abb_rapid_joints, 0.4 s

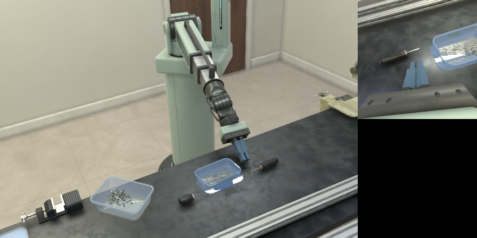R joints -31 81 74 74 14 -26 163, 742 436 24, 65 51 -57, 62 -79 0, 4. Camera 1733 593 792, -80 -31 -52, -32 94 -7
MoveAbsJ [-30.5,80.9,73.9,73.9,14.1,-26.4,162.9], vmax, fine, tool0;
g_MoveTo 4.3;

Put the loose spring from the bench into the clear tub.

MoveAbsJ [-30.4,83.5,68.4,68.5,13.1,-28.9,164.0], vmax, fine, tool0;
g_MoveTo 6.3;
